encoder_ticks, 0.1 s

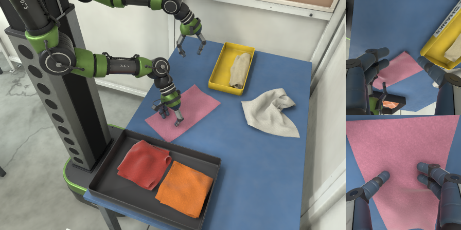R joints -43 0 70 -43 -61 -93, 401 -10 18, 1 0 -100, -91 42 -1, 48, tips 0 -33 146, 12 31 147, -12 32 147. L joints 13 -25 115 -3 -46 -165, 381 276 152, 11 -11 -99, 91 42 5, 49, tips 0 33 145, 12 -32 146, -12 -33 146. Torso joints 823. Base. Camera 687 -691 892, -25 61 -75, 93 38 0
1555,2052,2847,1555,1352,985,48,0,-33,146,12,31,147,-12,32,147,2196,1764,3353,2019,1523,175,49,0,33,145,12,-32,146,-12,-33,146,823,0,0,2048

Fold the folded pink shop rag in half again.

1535,2066,2828,1557,1292,1056,49,0,-33,145,12,34,147,-12,33,147,2196,1764,3353,2020,1523,175,49,0,34,145,12,-33,146,-12,-32,146,823,0,0,2048
